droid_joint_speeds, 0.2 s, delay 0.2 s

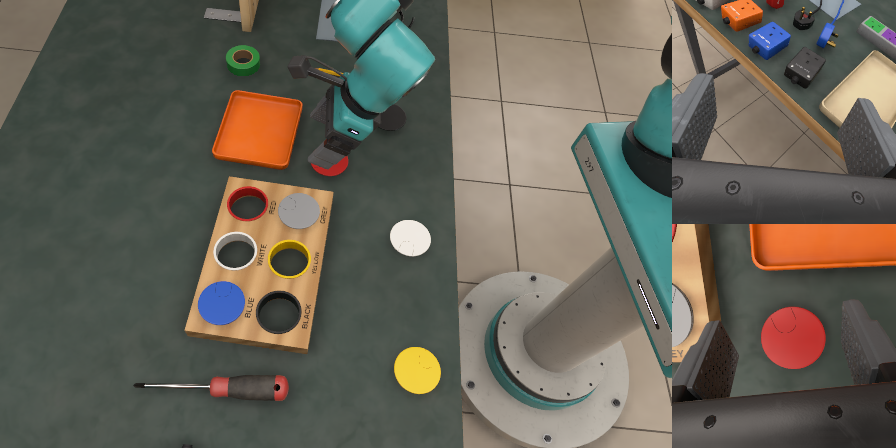R joints -5 41 96 119 -27 60, 679 -154 67, 49 -6 -87, -13 -99 0, 80. L joints 19 4 144 17 -52 155, 423 499 196, 83 46 -31, 49 -87 3, 94. Camera 761 391 739, -11 -49 -86, -99 11 6

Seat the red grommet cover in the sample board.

[0.02, 0.06, 0.02, -0.14, 0.05, 0.14, 0.15, 0.00, 0.00, 0.00, 0.00, 0.00, 0.00, 0.00]
